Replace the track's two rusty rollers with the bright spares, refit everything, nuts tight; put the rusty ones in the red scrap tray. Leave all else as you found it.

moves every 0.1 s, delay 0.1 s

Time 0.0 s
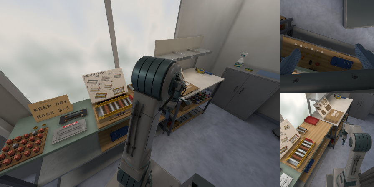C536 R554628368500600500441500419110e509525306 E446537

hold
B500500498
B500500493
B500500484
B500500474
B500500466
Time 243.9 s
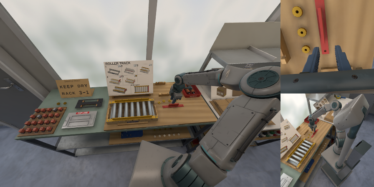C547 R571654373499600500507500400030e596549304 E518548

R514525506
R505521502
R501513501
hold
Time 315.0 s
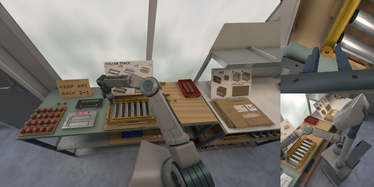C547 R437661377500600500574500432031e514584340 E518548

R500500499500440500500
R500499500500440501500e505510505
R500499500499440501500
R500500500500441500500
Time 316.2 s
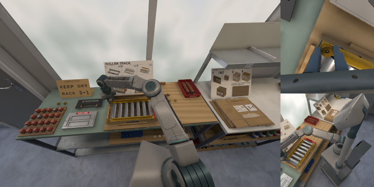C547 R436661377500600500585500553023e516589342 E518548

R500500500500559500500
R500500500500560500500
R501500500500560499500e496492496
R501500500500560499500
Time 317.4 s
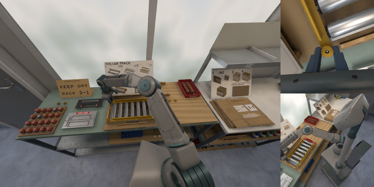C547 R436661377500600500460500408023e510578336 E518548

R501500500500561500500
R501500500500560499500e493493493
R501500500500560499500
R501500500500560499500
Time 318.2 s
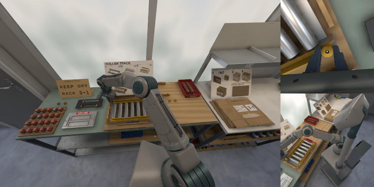C547 R436662377500600500413500549023e503571329 E518548

R501500500500561499500
R501500500500559499500
R501500500500550500500e493496493
R501500501501538500500
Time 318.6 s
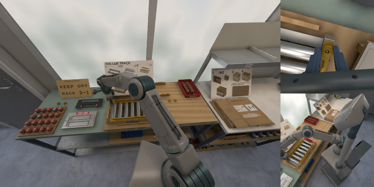C547 R436661377500600500477500597023e500569326 E518548

R501500501501521500500
hold
R501500501500501499500
hold
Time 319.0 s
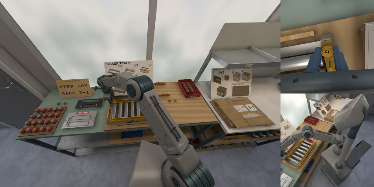C547 R436661377499600500503500600023e499569325 E518548

hold
hold
R501500501501498500510
R501500501501495500508
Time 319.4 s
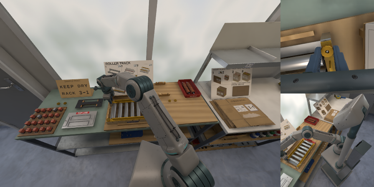C547 R436661377500600499503501600023e499569325 E518548

R500499500500487500500
R499499499500476500500
R500500499500462500500
R500500500500451500500
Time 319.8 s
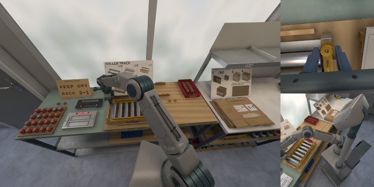C547 R437661377500600500480500598031e500569326 E518548

R500500499499445500500e511507511
R500500500499444500500
R501500500500444500500
R500500500500444501500
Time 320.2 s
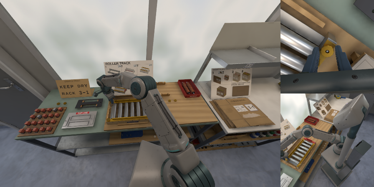C547 R437661377500600500424500565031e503571329 E518548

R500499499500444500500
R500500500500444500500e509509509
R500500500500443500500
R500500500499443500500
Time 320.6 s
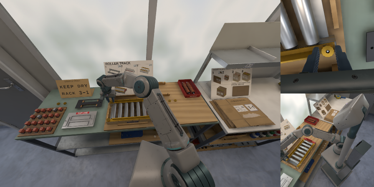C547 R437661377500600500401500484031e508574333 E518548

R500499500500444500500
R500500499500444500500
R500500500500444500500e508509508
R501500500500444500500
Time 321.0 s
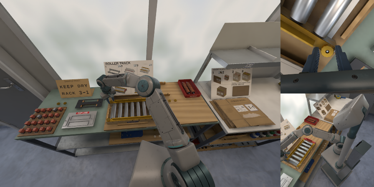C547 R436661377500600500434500425031e510576335 E518548

R500501500500444500500
R500500499500444500500
R500500499500443500500e505510506
R500499500500443500500
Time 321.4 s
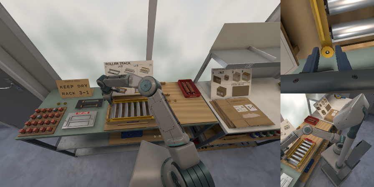C547 R436661377500600500516500401031e513581338 E518548

R501500500500444500500
R499500500500444500500
R500500499500444500500e505511506
R500500500500446500500
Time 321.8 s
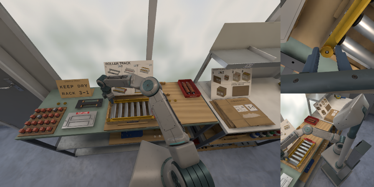C547 R436661377500600500581500441031e514585340 E518548

R501500500499455500500
R500500500500466500469
hold
R501500500500497500500
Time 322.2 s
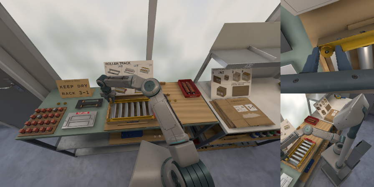C547 R436661377500600500600500491024e515587341 E518548

R500500500500512500500
R500500500500524500500
R500500500500539500500
R500500500500550500500e499494497
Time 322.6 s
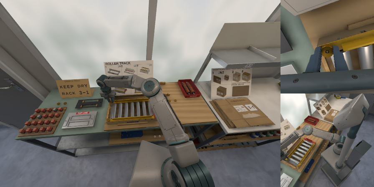C547 R436661377500600500597500474023e514585340 E518548

R501500500500556500500
R501500500500557500500
R501500500500558500500e496492496
R501500500500558500500
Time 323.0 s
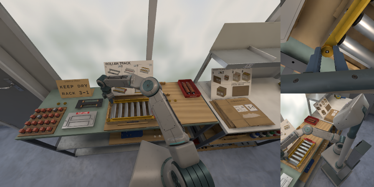C547 R436661377500600500552500414023e513582339 E518548

R501500500500557499500
R501500500500557499500
R501500500500557499500e494492494
R501500500500558499500
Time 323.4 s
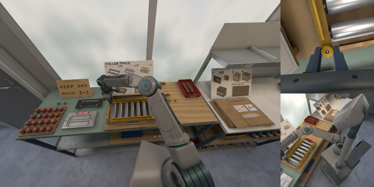C547 R436661377500600500475500403023e511578337 E518548

R501500500500558499500
R501500500500557499500e493493493
R501500500500557499500
R501500500500556499500
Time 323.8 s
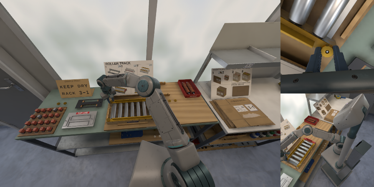C547 R436661377500600500413499450023e508575334 E518548

R501500500500551499500
R501500500500544499500e494495495
R501500500500537499500
R501500500500532499500
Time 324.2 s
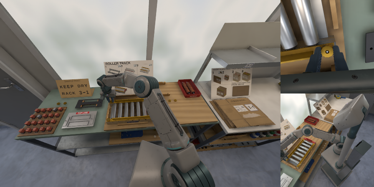C547 R436661377499600500400499509023e506573332 E518548

R501500500500527499500
R501500500500523499500
R501500500500517499500
R501500500500513499500
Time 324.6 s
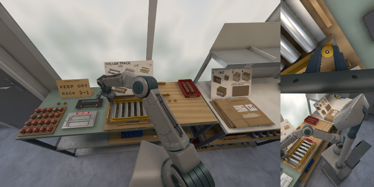C547 R436661377499600500412500548023e504572330 E518548

hold
R501500500500504500500
hold
hold
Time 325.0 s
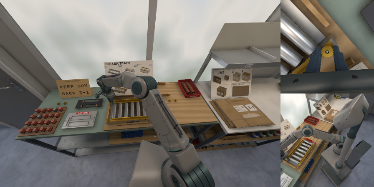C547 R436661377500600500416500555023e504571330 E518548

R501500500500501500510
R501500500500501500509
hold
R500499500500501500500
R500498500
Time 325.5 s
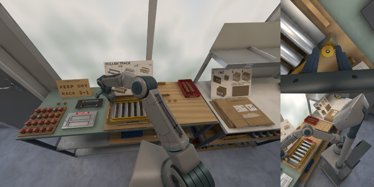C547 R437662377500600500417500555032e504571330 E518548

R500490500
R501480500
R511471501500499500500
R525469502500498500504e523477498
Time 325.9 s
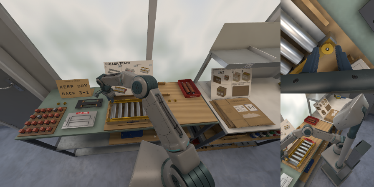C547 R437658377500600500417500556032e504570329 E518548

R545477505500496500500e537472499
R559489506500494500500e545472500
R567497507500491500500
R568499506499489500500
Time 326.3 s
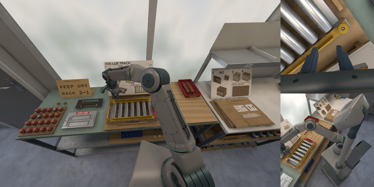C547 R452649378500600500414500552036e517559328 E518548

R568500506499486500500
R568500506500484500500
R568499507500481500500e547488495
R568499506500479500500e548492495
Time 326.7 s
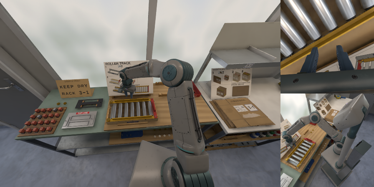C547 R479649381500600500406499535036e536551326 E518548

R568500507499476500500
R568500506500473500500
R568500506500470499500
R568500506500468499500
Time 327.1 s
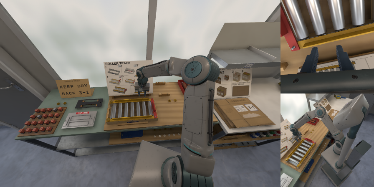C547 R510649384499600500400499497036e559547322 E518548

R567500507499468500500e547505492
R568501507499469500500e547507491
R568500507500471500500e544508489
R567500506500473500500e541509487
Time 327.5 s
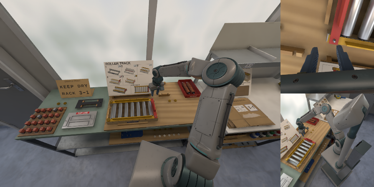C547 R537649387500600500411500455036e577550318 E518548

R567500506500475500500e539510487
R568501507500478500500e537512488
R568503507500481500500e534514489
R564508506500483500500e531517491
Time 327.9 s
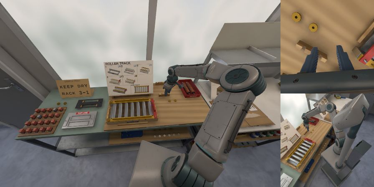C547 R564649389500600500430499429036e593555313 E518548

R550523504500486499500e526522498
R533539503501489499500
R515543502501492500500
R505536501500494500500
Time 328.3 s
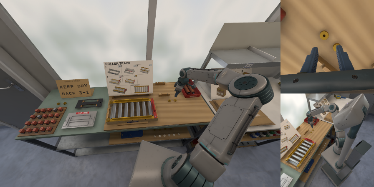C547 R582657391500600500443500418036e600561313 E518548

R500526500500496500500
R499519500
R500510500
R500503500
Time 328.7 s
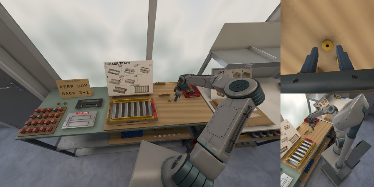C547 R583670391500600500448500414036e602568317 E518548

R500500500
hold
hold
R500506500
R500512500
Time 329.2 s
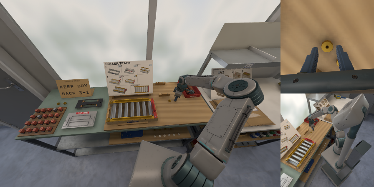C547 R583670391500600500448500414036e602568317 E518548

R501515499
R501512500
R500507500
hold
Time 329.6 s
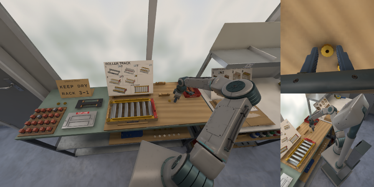C547 R583675391500600500448500414036e602571319 E518548

hold
R500500499500500500483
hold
hold
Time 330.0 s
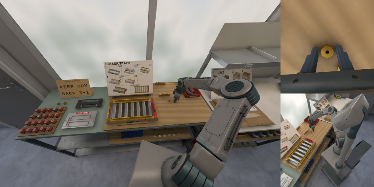C547 R583676391500600500448500414023e602571319 E518548

hold
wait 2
R500492500
R500483500500499500500
R500471500500492500500
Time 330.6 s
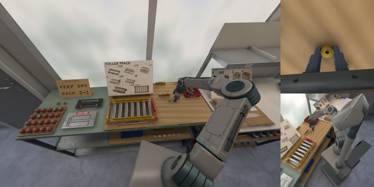C547 R583673391500600500449500414023e602569318 E518548

R500463500500482500500e503487488
R496452500500468500500e504486485
R489447499500457500500e503486485
R470456497500449500500e498488492
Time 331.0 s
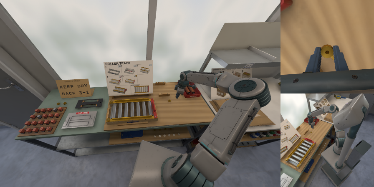C547 R582658391500600500477500403023e603565314 E518548

R453472494500446500500e494493501
R441488493500445500500e491500509
R438495492500445500500e490505513
R437497492500445500500e488508517
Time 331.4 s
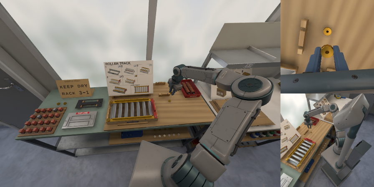C547 R564648389500600500549500413023e601562313 E518548

R438497492500444501500
R442498493500444501500
R448499493500445501500
R459498495500448500500e489515518
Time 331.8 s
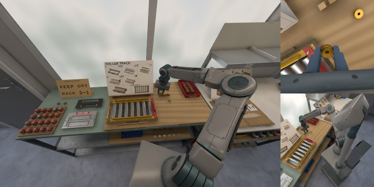C547 R537647385500600500598500482023e594566322 E518548

R468499496500452500500e492516516
R477499497500464500500
R483499498500477500500
R491499498500489500500
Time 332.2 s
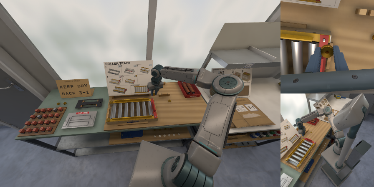C547 R527646384501600500594499533023e591570327 E518548

hold
hold
R500500500
hold
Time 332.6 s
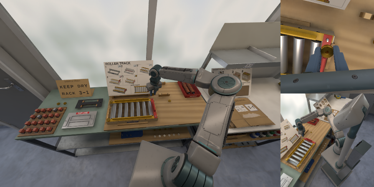C547 R526646384500600500593500537023e591571327 E518548

R500504500
R501512500
R501519500
R501520500
R500518499
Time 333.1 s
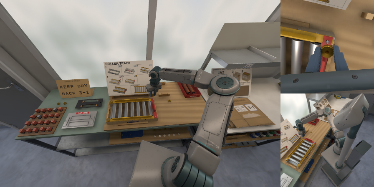C547 R526651384500600500593500537023e591573328 E518548

R501514499
R501511500
R501508500e503508502
R500507500e503508502
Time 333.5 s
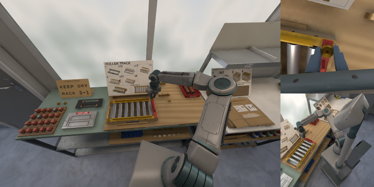C547 R526657384500600500593500536023e592576329 E518548

R500506500e501505502
R500506500
R500505500
R500504500
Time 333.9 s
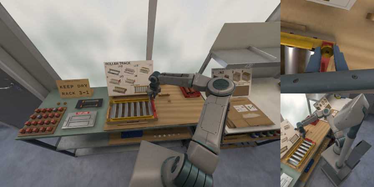C547 R526660384500600500593500536023e592577330 E518548

R500502500
hold
hold
R500502500500513500500
R500502500500528500500
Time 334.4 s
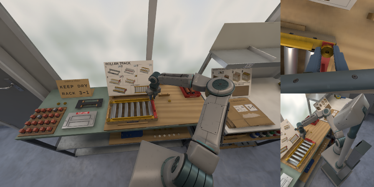C547 R526660384500600500593500536023e591577330 E518548

R500502500500544500500
R500502500500554500500e493488498
R500502500500560500500
R501502500500561500500
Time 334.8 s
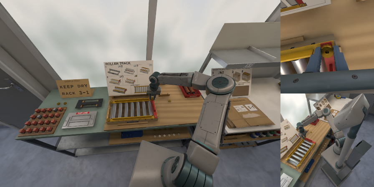C547 R526660384500600500599500484023e589573330 E518548

R501502500500561500500e488484497
R501502500499561500500
R501502500499561500500
R501502500499561499500e484483497
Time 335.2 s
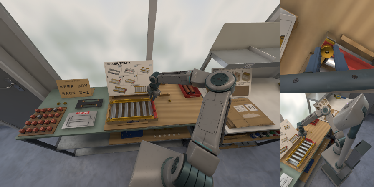C547 R526660384499600500546500411023e583565328 E518548

R501502500499561499500
R502502499499560499500
R502502499499560499500e483485496
R502502499499561499500
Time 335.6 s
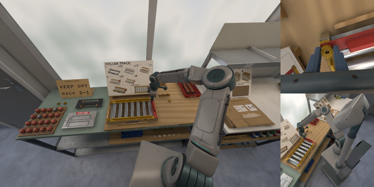C547 R526660384499600500475500403023e578559327 E518548

R502502499499561499500
R502502499499561499500e480487497
R502502499499561499500
R501502499499561499500
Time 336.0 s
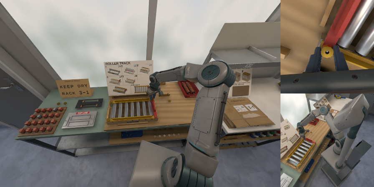C547 R526660384500600500411500454023e571553325 E518548

R501502499499561499500e480489496
R501502499499561500500
R501502499500561500500
R501502499500561499500
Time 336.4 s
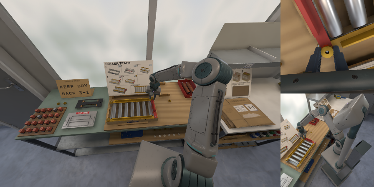C547 R526660384499600500411499545023e560548323 E518548

R501502499499561499500e480493497
R501501499499560500500
R501501499500560500500
R501501499500559499500
